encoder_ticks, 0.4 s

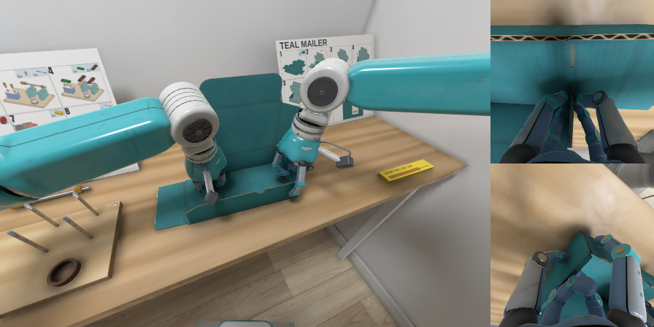R joints 54 27 -70 82 62 -73 -33, 448 -96 858, 2 12 -99, -10 99 12, 3, tips 0 -16 121, 50 0 124, 0 0 113, 19 0 74. L joints 35 16 -53 88 24 -87 32, 441 88 841, 26 1 -97, -85 47 -22, 1, tips 0 8 120, 6 0 123, 0 -7 123, -9 0 123. Torso joints 569. Base. Head 1 43. Camera 156 1 1169, 73 1 -68, 1 -100 0
2657,2361,1256,2978,2758,1214,1670,3,0,-16,121,50,0,124,0,0,113,19,0,74,2449,2230,1445,3046,2324,1055,2407,1,0,8,120,6,0,123,0,-7,123,-9,0,123,569,0,0,2048,2057,2540

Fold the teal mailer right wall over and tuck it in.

2643,2354,1252,2956,2760,1234,1655,0,0,-9,118,50,0,123,0,-4,111,18,0,77,2448,2225,1442,3025,2321,1070,2403,0,1,0,116,-13,2,109,0,10,112,2,2,117,568,0,0,2048,2056,2540
